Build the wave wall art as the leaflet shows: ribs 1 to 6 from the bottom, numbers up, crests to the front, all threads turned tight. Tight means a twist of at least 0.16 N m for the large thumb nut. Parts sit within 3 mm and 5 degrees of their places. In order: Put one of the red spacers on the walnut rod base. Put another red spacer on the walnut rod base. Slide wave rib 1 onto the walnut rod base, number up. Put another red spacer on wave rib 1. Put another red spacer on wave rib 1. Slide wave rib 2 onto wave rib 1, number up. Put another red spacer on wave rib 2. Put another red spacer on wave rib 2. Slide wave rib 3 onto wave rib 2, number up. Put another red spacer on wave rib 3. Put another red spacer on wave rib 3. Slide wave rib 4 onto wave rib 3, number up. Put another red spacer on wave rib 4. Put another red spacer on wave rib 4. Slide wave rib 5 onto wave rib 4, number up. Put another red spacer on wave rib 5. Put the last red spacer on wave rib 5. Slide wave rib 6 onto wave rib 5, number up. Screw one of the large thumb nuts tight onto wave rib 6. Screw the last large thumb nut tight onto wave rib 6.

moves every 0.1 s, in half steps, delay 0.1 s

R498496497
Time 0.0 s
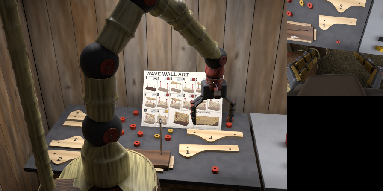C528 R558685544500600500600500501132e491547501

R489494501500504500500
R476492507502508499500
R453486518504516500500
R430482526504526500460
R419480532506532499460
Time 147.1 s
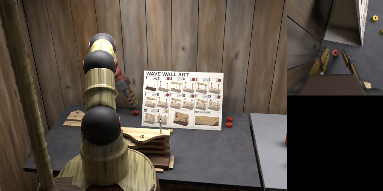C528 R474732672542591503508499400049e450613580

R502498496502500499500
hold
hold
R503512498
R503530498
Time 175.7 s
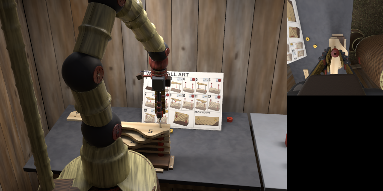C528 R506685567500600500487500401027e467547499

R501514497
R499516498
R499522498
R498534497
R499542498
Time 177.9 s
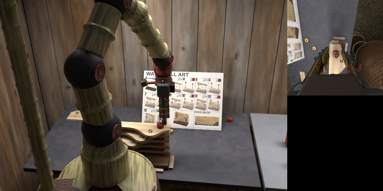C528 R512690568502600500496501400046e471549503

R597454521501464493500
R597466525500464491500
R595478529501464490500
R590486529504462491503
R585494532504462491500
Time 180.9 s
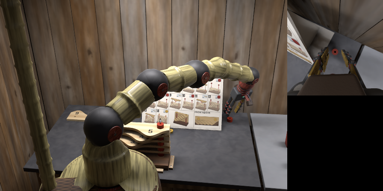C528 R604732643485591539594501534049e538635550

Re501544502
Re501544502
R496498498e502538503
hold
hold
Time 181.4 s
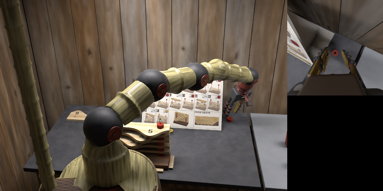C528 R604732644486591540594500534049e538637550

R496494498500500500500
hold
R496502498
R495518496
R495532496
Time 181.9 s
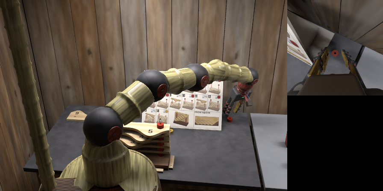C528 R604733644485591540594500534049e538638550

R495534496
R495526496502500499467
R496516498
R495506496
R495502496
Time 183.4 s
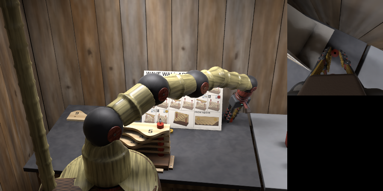C528 R604742644485591540594500534027e538645550

R494492494
hold
hold
R495496496
hold
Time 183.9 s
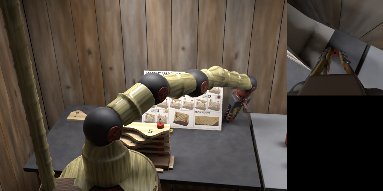C528 R603742643486591540594500534027e538644550

R495490496
R499482494500502500500
R501462486500508500500
R504432470497514499500
R500408456497518499500
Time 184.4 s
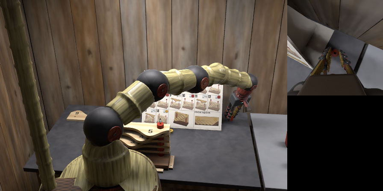C528 R604735641488591540596500528027e537633548

R491400448495520498500
R476406442491522500500
R463410443488524500500
R451418443486526499500
R441424444482528501500
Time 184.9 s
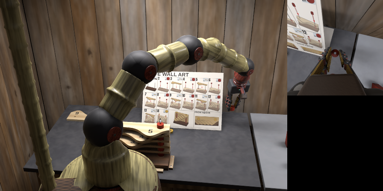C528 R598711626498593536600499506027e526600539

R430432445480528502500
R424440447479530503500
R418446448477530504500
R414452450478530506500
R413458455480532505500
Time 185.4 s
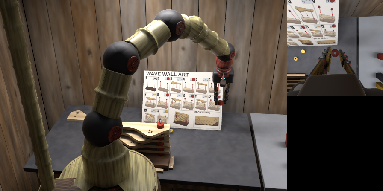C528 R577696612504598519598500479027e509577533

R412462458481532506500
R410466459483532507500
R409470462488532507500
R408474463491532505500
R406476464495532503500
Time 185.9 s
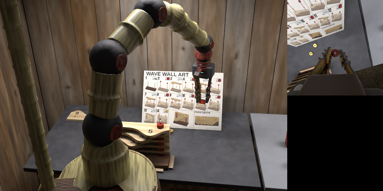C528 R556689603504600507588500453027e497567529

R405478467500530500500
R406480468502530499500
R406482468505532497500
R404484469508532493500
R403486470508532491500
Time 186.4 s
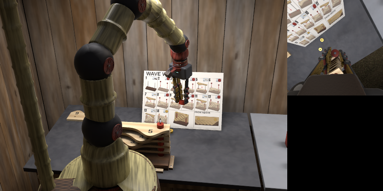C528 R531684595509599508571500429027e481557517

R403486470510532490500
R403488470511532487500
R400490469510530485500
R396492471510530485500
R395494470508530486500
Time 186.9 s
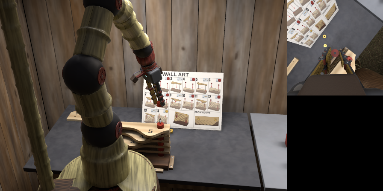C528 R501682587527595514545500411027e461551498

R398496470506530487500e470494480
R398496470504528491500
R397498473503528494500
R398502470502526495500
R402500473501524497500
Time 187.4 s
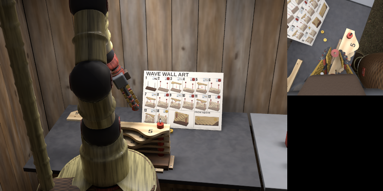C528 R475681580540591510523501403027e455551494

R407500474500520500500
R424500479498516501500
R449500483497512502500
R473500490
R493498495499504503500
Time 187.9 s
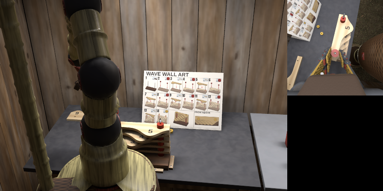C528 R455682575543590504509501400027e450552496

hold
hold
hold
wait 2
R504500500
R507500501
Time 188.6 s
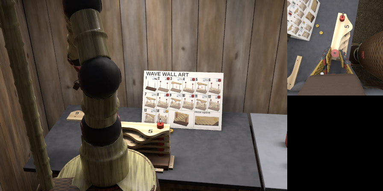C528 R454682575542590504508501400027e450552497

hold
hold
hold
R502504496
R503510498
R503512498
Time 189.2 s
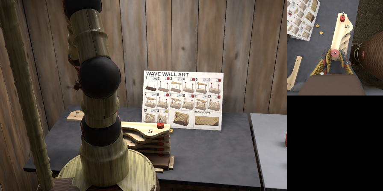C528 R455683576542590504508501400027e450552497

R502512499
R501514497
R502518496
R503530498
R502542499
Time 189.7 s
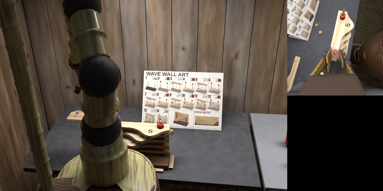C528 R455687576543590504508501400027e449554500

R502540499
R501532497501500502519
R501518497
R501504497
hold
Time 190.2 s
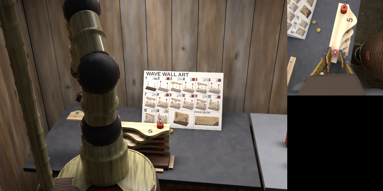C528 R455697576542590503508500400027e447557506

hold
hold
hold
hold
hold
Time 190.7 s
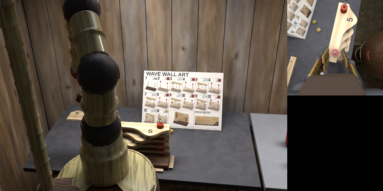C528 R455697576542591504508500400046e447557505

hold
R499492498
R493482499
R468464504500502504500
R443450514499504507500
R425454531499504510500
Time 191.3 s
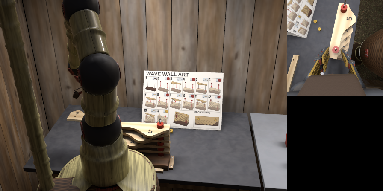C528 R448690577540592503506501400046e447555504

R421468547499506510500
R426488568498508513500
R435506580499508514516
R448524587499508514500
R458534588502508515500
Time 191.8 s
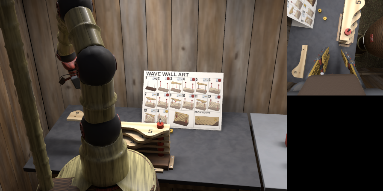C528 R431688594531595500501500400046e441557515

R466542590503508517500
R472546589503508517500
R480554587503506517500
R486556589504506516500
R490558588504508516500
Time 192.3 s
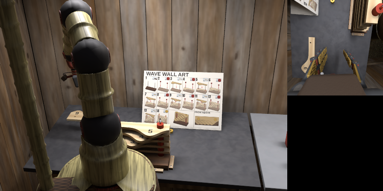C528 R422703621517599498493500400062e436572541

R491560586503508514500
R493564585503508514500
R496566585503506514500
R497566584505506513500
R500566581506506510500
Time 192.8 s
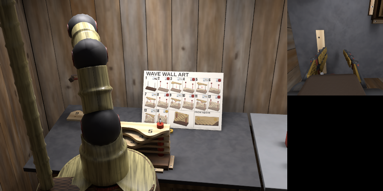C528 R420719642506600498486499401062e436587557

R501562575505504509500
R501556566504504507500
R502540547
R501524527
R501508511
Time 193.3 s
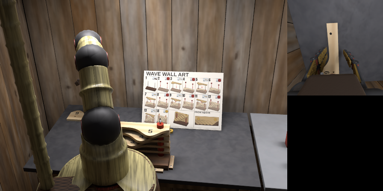C528 R420734660501600499483499401062e437608572

hold
hold
hold
hold
R502514499
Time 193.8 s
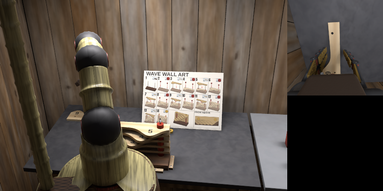C528 R420734660500600500483500401062e437608572

R503530498501500502500
R502538496
R502532499501500502468
R502522496
R502512496
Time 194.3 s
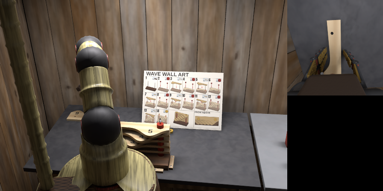C528 R420743661500600500483500401062e437614574

hold
hold
R502496499
hold
hold
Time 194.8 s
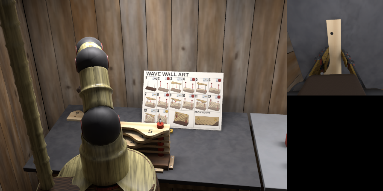C528 R420744660500600500483500401044e437615575

hold
R502486496502494499500
R504474495500488500500
R507450489500480500500
R512434481500472500500
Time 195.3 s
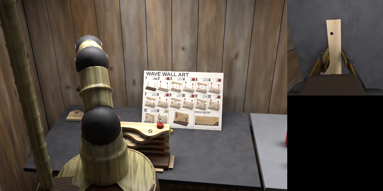C528 R421740660500600500492500400043e437610573

R515426478501466502500
R516430475498464501500
R517436477498464501500
R518442478498462501500
R518446476498462501500
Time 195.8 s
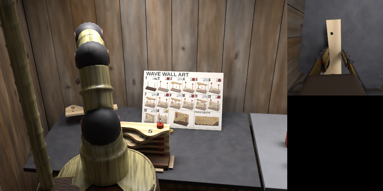C528 R424724654499600501522501402043e440598567

R518446476500464500500
R518446476500464500500
R518448476497464499500
R517452474497464499500e507482484
R517456474498464501500e510482481
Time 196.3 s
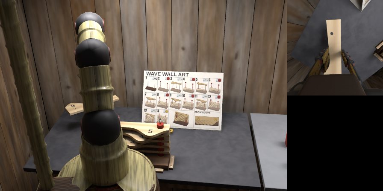C528 R428711648500600500554500416043e443586560

R519456473498464501500e510480481
R520454475500462500500
R519458473500462500500
R518460471498464501500
R520462470498464501500
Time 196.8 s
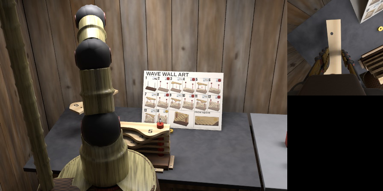C528 R433699640499600500582501443043e446576550

R521462472498464501500
R522464469500464500500
R522466469500464500500
R522468467497464499500
R523468468497464499500
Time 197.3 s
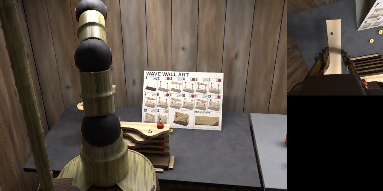C528 R438691632500600500597500475043e449569542

R523470468498464501500
R524472466500464500500
R525474463500464500500
R525474463498464501500
R527478462497464499500
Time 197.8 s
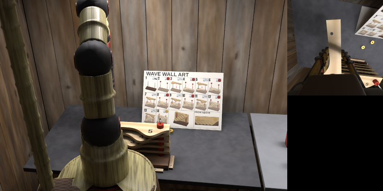C528 R444684623500600500600500509043e452562532

R527480462499462498500
R526482460500462500500
R527482459498464501500
R529486458497464499500
R529488458497464499500
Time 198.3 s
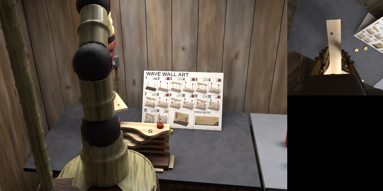C528 R451681614500600500592500540043e454558525

R528490456500464500500
R528490456500464500500
R529494454499464498500
R531496453497464499500
R532500452498464501500
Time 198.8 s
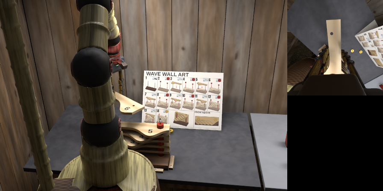C528 R458679602501600500572499569043e456554515

R532500452500464500500
R533502449499464498500
R532502447499464498500
R533506445499464498500
R535508441499464498500e505502465
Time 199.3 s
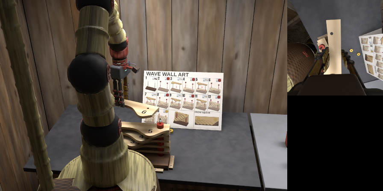C528 R466681589500600501544499590043e458552504

R535510441497466499500
R533510445498470501500
R526506460500478500500
R516504472499486498500
hold
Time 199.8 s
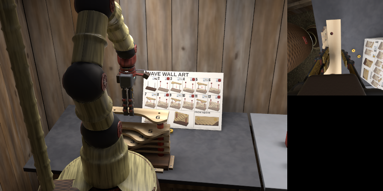C528 R474684576500600501519499598043e459551494

R502498495
hold
hold
R501502497
R501508497
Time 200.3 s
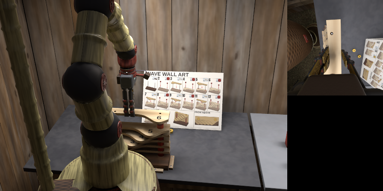C528 R474684575501600500517500599043e459551494

R502510499
R502510499
R502510499
R501510497
R501514497
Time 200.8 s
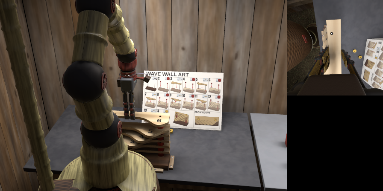C528 R474688575501600500517500598043e459552496

R501520497
R502522499
R501522497500500500517
R501512497
hold
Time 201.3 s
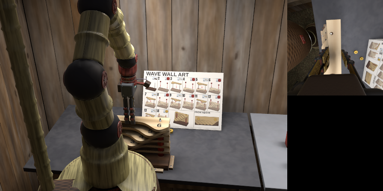C528 R474695575500600500517500599043e460554500

hold
hold
hold
R502498499
hold
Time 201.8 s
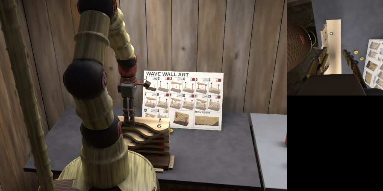C528 R474694575501600500517500598060e460554500

hold
hold
R503490498
R506480503
R518464515
R531456531500500500486
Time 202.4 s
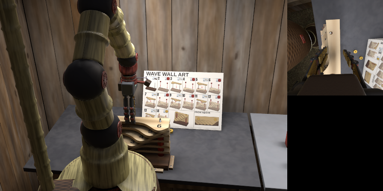C528 R475692576501600500517500598060e460553499

R545466546
R554486559
R557516564500498500500
R556542567
R552562563
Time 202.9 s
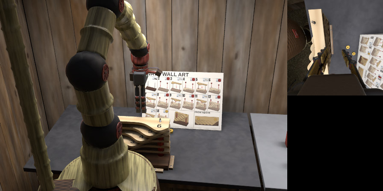C528 R488689590500600499516501599047e465555509

R543574556
R537584548503498498500
R531590542
R525594536
R521596532
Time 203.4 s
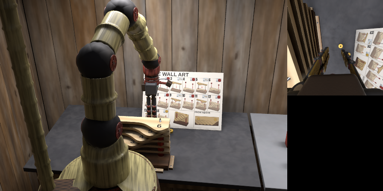C528 R499711605500600499515501599046e474568532

R516592528
R512582521
R507560512
R502536503
R497514499
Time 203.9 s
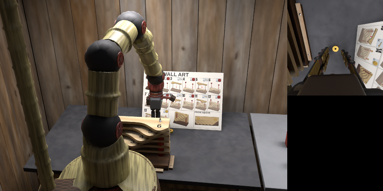C528 R504733612500600499516501599046e480585547

hold
hold
R499498498
hold
hold
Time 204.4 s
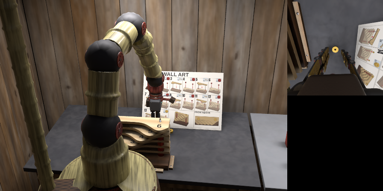C528 R503734612501600500515500599046e480585547

hold
R496496498
hold
hold
hold
R499514498500498500500
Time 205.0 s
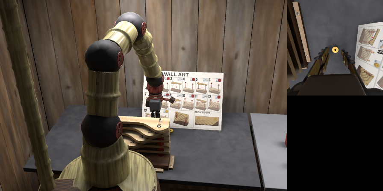C528 R503734612501600500515500599046e480585547

R499532498
R499540498
R498534501500500500468
R499524498
R499514498
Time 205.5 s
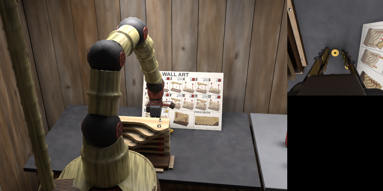C528 R503744612500600499515501599046e481591551

hold
hold
R498498497500500500500
hold
hold
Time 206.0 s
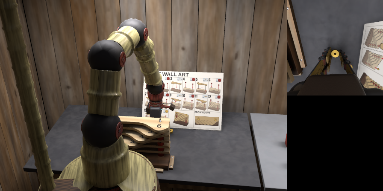C528 R503744612500600500515500599027e482592552

hold
R500486496
R501470493
R504440486
R505416476
